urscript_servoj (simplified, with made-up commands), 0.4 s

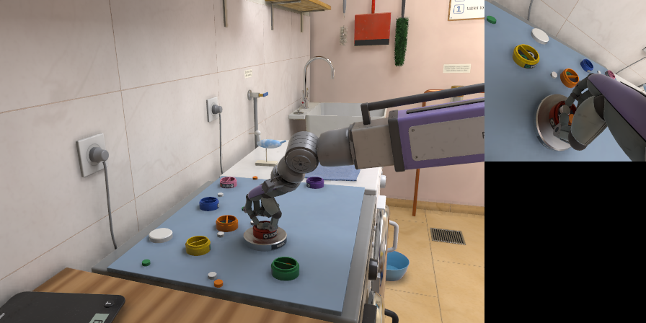R joints -15 79 48 -22 -47 38, 662 131 896, 0 0 -100, 98 -21 0, 1, tips 17 33 104, 18 64 104, 7 34 79, -8 30 72, -18 31 64. Torso joints 699. Base. Camera 188 813 1307, 58 -76 -28, -80 -60 -4
servoj([-0.2693, 1.3764, 0.048, -0.3858, -0.8251, 0.6658])
rq_move(253)
set_thumb([0.017, 0.033, 0.104])
set_index([0.018, 0.064, 0.104])
set_middle([0.007, 0.034, 0.079])
set_ring([-0.008, 0.030, 0.072])
set_little([-0.018, 0.031, 0.064])
set_torso([0.699])
set_base([0.000, 0.000, 0.0000])

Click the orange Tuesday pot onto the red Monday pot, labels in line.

servoj([-0.2692, 1.3842, 0.047, -0.3831, -0.8322, 0.6617])
rq_move(246)
set_thumb([0.017, 0.031, 0.104])
set_index([0.018, 0.065, 0.104])
set_middle([0.007, 0.034, 0.080])
set_ring([-0.008, 0.030, 0.073])
set_little([-0.018, 0.031, 0.065])
